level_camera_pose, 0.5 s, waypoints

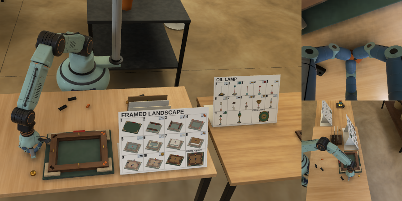R -466 1217 921, 0 100 0, -62 0 -78, 6, tips 0 -10 131, 10 5 132, -11 5 132. Base. Camera 1221, 5 67 74, 100 -8 0
R383804480500600500438500422006t500500500i500500500m500500500 B500500500

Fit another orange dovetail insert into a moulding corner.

R385798479501600499443500418000t500505497i489495492m511495492
